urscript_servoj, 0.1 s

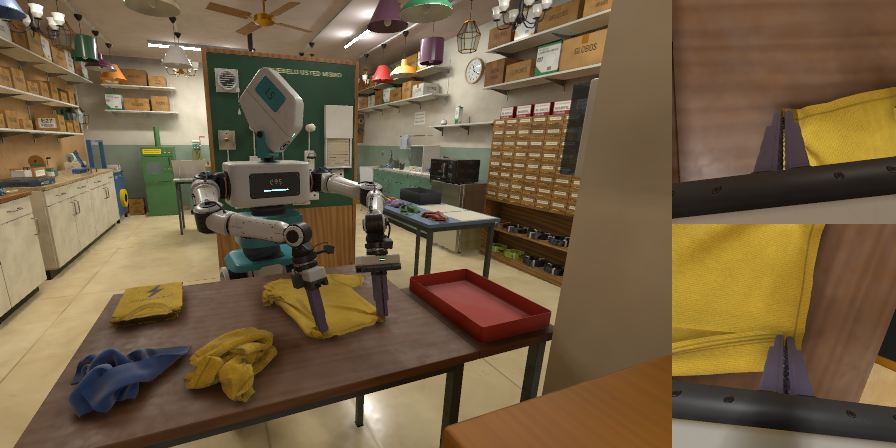R joints 79 11 -83 52 -106 70 -48, 665 -68 822, 28 13 -95, 96 -3 28, 3. L joints 85 16 -95 53 82 -62 34, 689 117 828, 34 -11 -93, -12 -99 7, 4. Torso joints 317. Base. Camera 1383 -437 1306, -84 48 -24, 50 87 0
servoj([1.3827, 0.1929, -1.4492, 0.9069, -1.8574, 1.2239, -0.8361]) # right
rq_move(249) # right
servoj([1.4809, 0.2774, -1.6608, 0.9198, 1.4356, -1.0868, 0.5861]) # left
rq_move(248) # left
set_torso([0.317])
set_base([0.000, 0.000, 0.0000])

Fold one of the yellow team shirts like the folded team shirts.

servoj([1.3819, 0.1911, -1.4497, 0.9049, -1.8580, 1.2223, -0.8356]) # right
rq_move(219) # right
servoj([1.4806, 0.2767, -1.6607, 0.9187, 1.4358, -1.0867, 0.5856]) # left
rq_move(243) # left
set_base([0.000, 0.000, 0.0001])
